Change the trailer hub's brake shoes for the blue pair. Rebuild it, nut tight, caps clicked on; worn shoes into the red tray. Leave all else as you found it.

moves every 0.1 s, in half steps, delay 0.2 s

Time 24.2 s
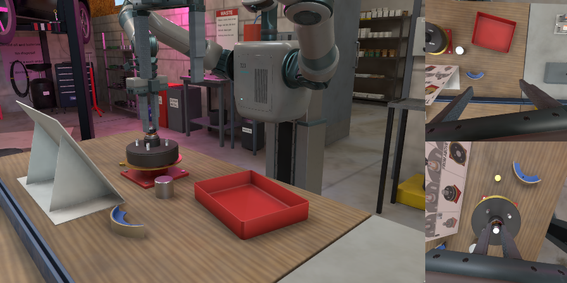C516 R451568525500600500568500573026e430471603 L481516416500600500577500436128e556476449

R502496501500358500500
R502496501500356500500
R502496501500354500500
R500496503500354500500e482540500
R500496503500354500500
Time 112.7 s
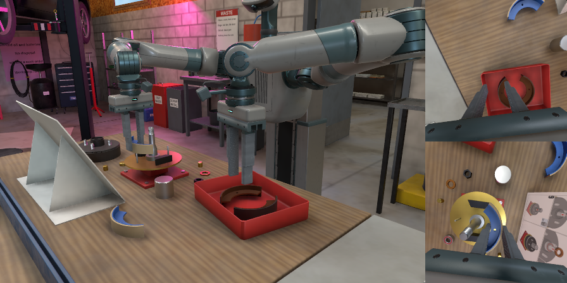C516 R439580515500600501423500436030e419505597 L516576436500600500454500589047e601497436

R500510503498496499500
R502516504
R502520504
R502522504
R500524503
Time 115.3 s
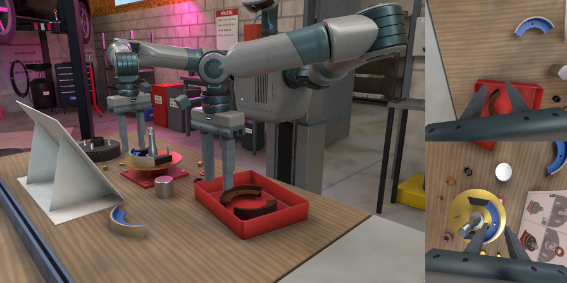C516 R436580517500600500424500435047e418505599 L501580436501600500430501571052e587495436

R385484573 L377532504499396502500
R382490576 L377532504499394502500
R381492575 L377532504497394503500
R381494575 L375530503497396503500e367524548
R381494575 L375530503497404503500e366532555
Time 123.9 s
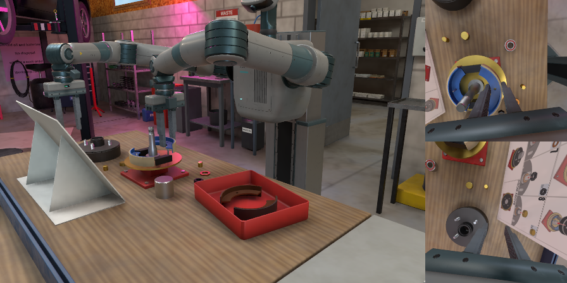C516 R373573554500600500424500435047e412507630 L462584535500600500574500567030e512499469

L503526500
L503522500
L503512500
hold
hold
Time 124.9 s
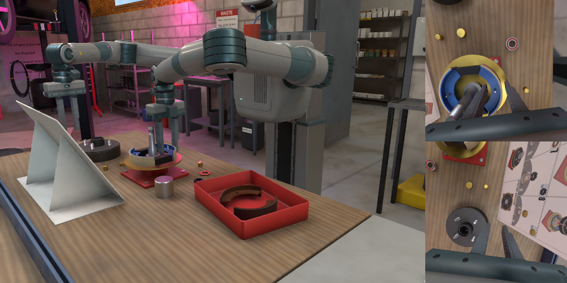C516 R373573554500600500424500435031e412507630 L462591535500600500574500567047e511503469

R515506494500490500500 L503480500
R529516490500476500500 L503460500e506472502
R549534481499448502500 L503426500
R566546477499422502500 L503398500
R577554473500398500500 L503378500
R580556470500384500500 L505374497
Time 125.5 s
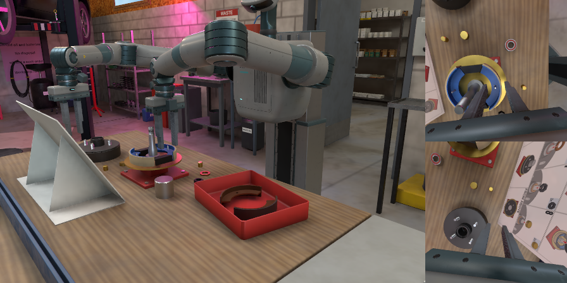C516 R378577552500600500438500421031e412508631 L462583535500600500574500567047e512499469

R581558468500376500500e497532482 L510390488
R581558468500376500500e498530480 L522412474
R581558468500382500500e499530476 L540438445
R578558471500394500500e500530474 L562460419
R567548475500420500500e501528477 L575484401e595506420
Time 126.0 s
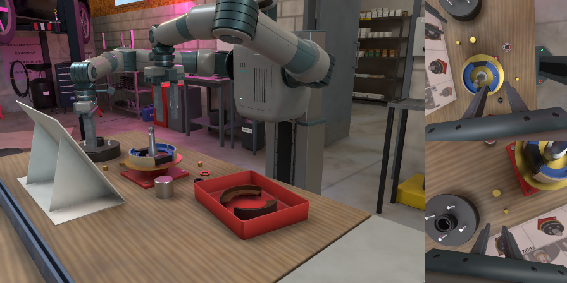C516 R395590546500600500521500402031e411515630 L464560533500600500574500567047e517485468

R551534480500446500500 L581504393e600518417
R530516489 L581516390e605522418
R515508497500490500500 L582526392e608534423
R504500501500498500500 L581528390e613536430
L582528392e618538436
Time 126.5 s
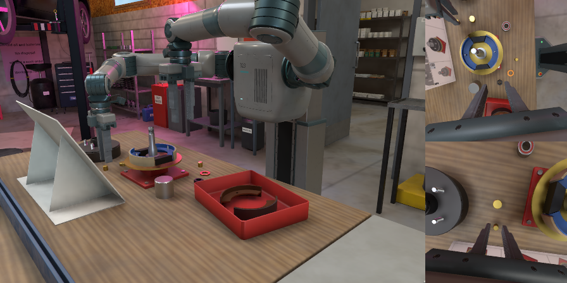C516 R406599541500600500564500423031e411519626 L480558511499600500574500567047e537486453

L582526392e620540443
L581526390e621542452
L581528390e623544459
L579528392e623542467
L581528393
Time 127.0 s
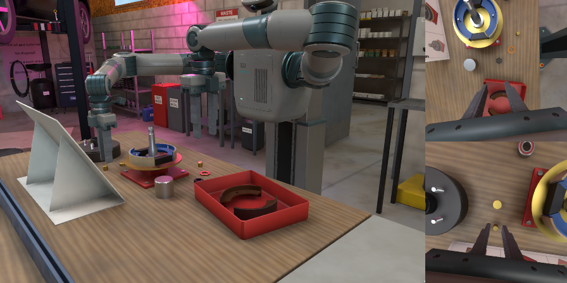C516 R406599541500600500565500424031e411519626 L497564487500600500574500567047e564494439

L581528393
R502498501 L581528393
L579526392
L577524395e604536503
L573524402e593530507
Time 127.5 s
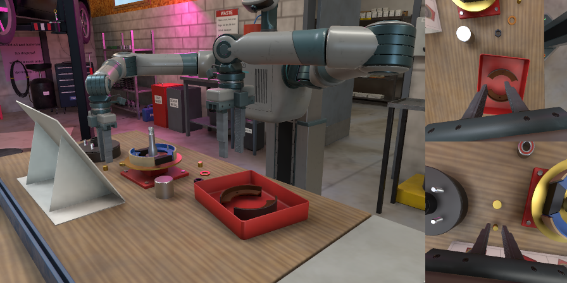C516 R406599541500600500564500424031e411520626 L515571464500600500574500567047e592503434

L559520422e569524508
L543514445e546514507
L523506469e523508504
hold
L503498500
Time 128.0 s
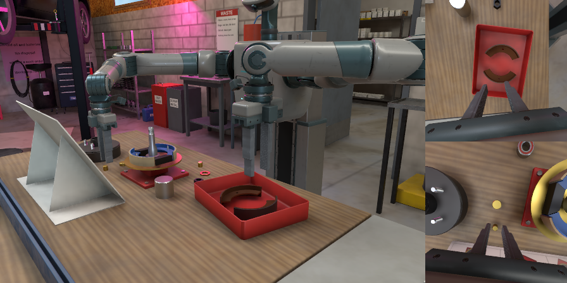C516 R406599541500600500564500424031e411519626 L528576446500600501574500567047e612510435

hold
hold
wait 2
R499500504 L499498504
L496498505
hold
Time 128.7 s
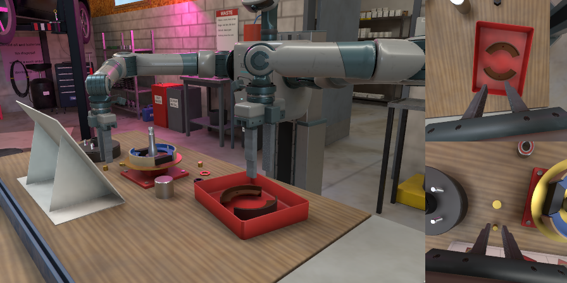C516 R406599541500600500564500424031e411520626 L529576445500600500574500567047e613511435

hold
hold
hold
R500514503
R500528503
R500536503
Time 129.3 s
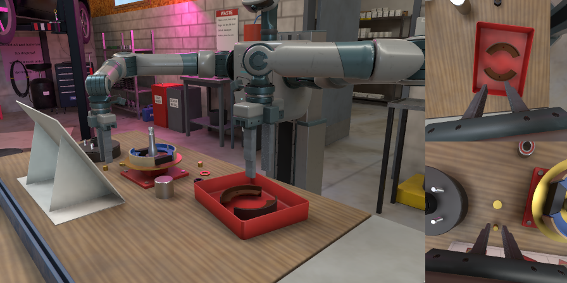C516 R406599541500600500564500424031e411520626 L528576445500600500574500567047e613510435

R500532503
R500520503
hold
hold
hold
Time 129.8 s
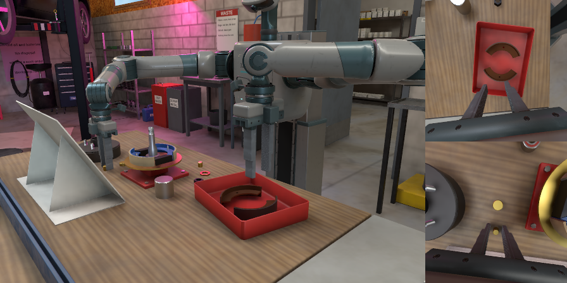C516 R406606542500600500564500424031e411523626 L528576445500600500574500567047e613510435

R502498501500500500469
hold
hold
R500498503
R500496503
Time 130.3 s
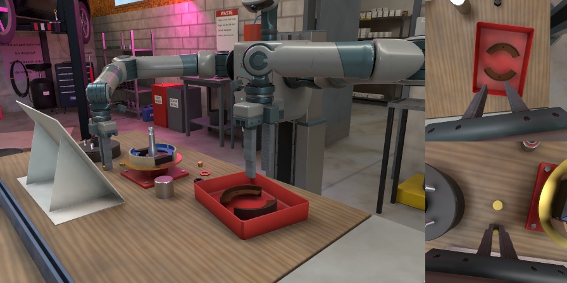C516 R406606541500600500564500424016e411523626 L528576445500600500574500567047e613510435

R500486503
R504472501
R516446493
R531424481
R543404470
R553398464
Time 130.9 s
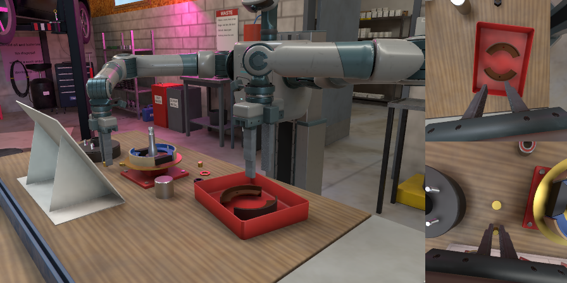C516 R407600541500600500564500424017e411521626 L528576445500600500574500567047e613510435

R560402459e511442452
R567414457
R577438447
R591462438
R597490433
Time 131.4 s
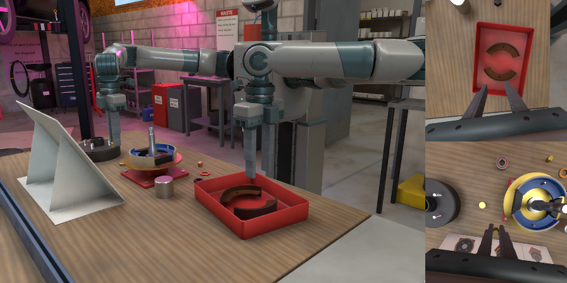C516 R419580532499600500564500424016e413510618 L528576445500600500574500567047e613510435

R592508436
R573516449
R553516464
R530508483 L502496504
R515502494
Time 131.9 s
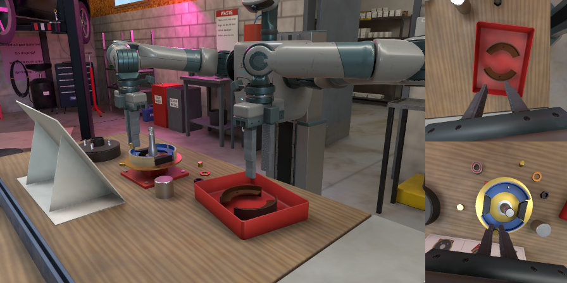C516 R438579519499600501564501424016e417508602 L528576445500600500574500567047e613510435

hold
hold
L500498503
R499500502
R499506502
R499514502
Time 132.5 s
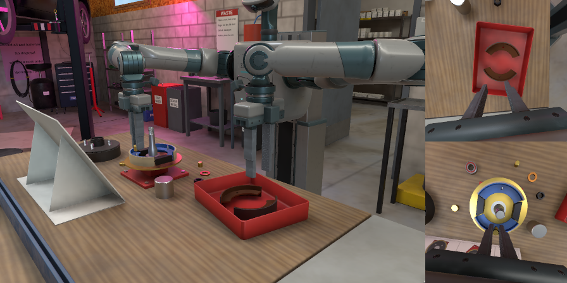C516 R441580517500600500564500424016e418508599 L528576445500600500574500567047e613510435

R499522502
R500526503
R500528503
R500526503
R500524503
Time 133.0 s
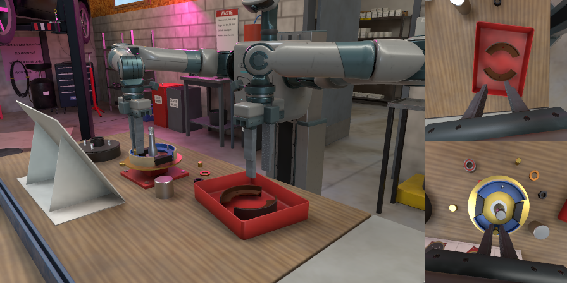C516 R441584517500600500564500424016e418510599 L528576445500600500574500567047e613510435

R500522503
hold
hold
hold
R500510503
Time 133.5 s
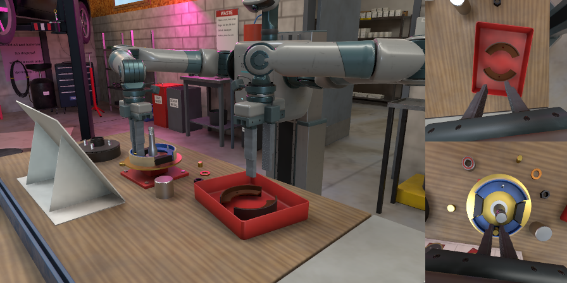C516 R441586517499600499564500424016e418512599 L528576445500600500574500567047e613510435

R500502503
R500496503
R500492503
hold
hold
R500492503500500500515
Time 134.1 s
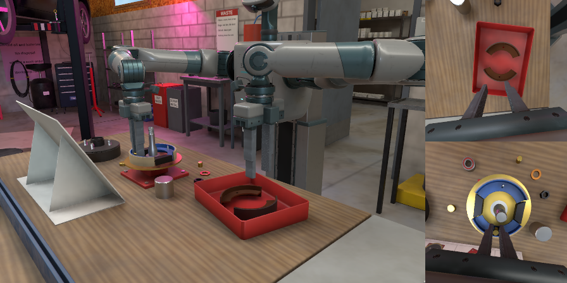C516 R441586517500600500564500424016e418512599 L528576445500600500574500567047e613511435

hold
hold
hold
R500498503
R500484503e503486497
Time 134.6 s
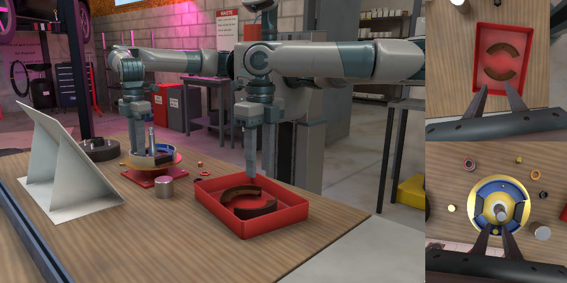C516 R441585517500600500564500424031e418512599 L528576445500600500574500567047e613510435

R500462503
R502430501
R503406503
R502390504
R505392507
R521410515
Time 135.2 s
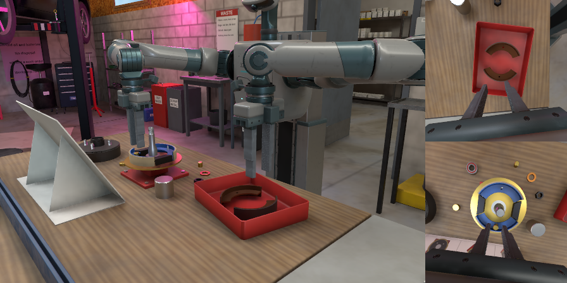C516 R440576517500600500564500424031e418505599 L528576445500600500574500567047e613510435

R545430527
R575454541e505464512
R593472551e504470514
R603498557e502482510
R602524559e500498503
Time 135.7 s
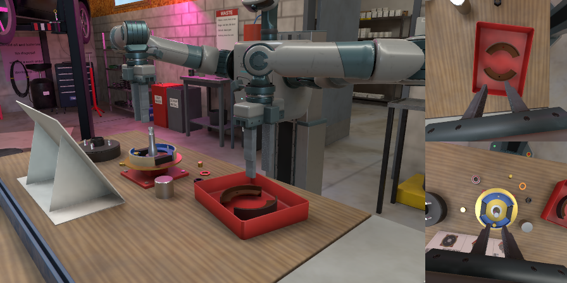C516 R447558520500600500564500424031e420495601 L528576445500600500574500567047e613510435

R594554552
R585576547
R579592545
R576598543
R574602543500502497500e499554470
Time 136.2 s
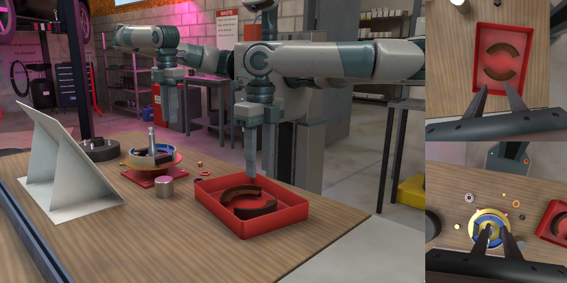C516 R468564531499600500564500424031e420494601 L528576445500600500574500567047e613510435

R569604539
R560606534
R549602528
R537584521
R526562516
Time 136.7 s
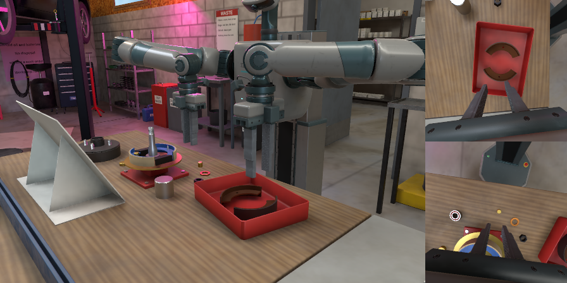C516 R483586540500600500564500423031e420506595 L528576445500600500574500567047e613510435

R512534510
R508514506
hold
hold
hold
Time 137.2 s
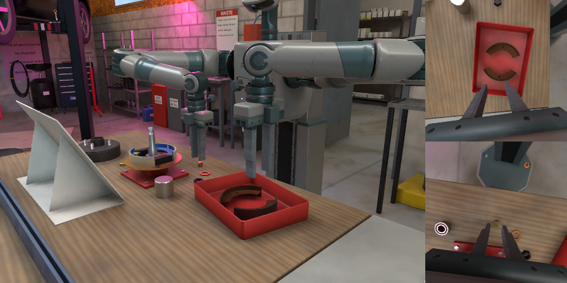C516 R488599542500600500564500423031e420516591 L528576445500600500574500567047e613510435

R500514503
R500528503
R500536503e501520496
R500532503e501516496
R500520503499500502500e502510494 Le496504499
R500508503e503508497
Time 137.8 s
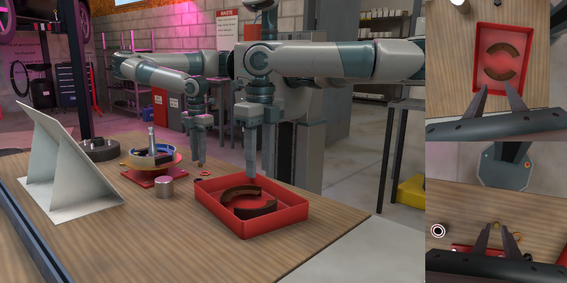C516 R488603542501600500564500423031e420518591 L528576445500600500574500567047e613510435

hold
hold
hold
R500498503500500500469
hold
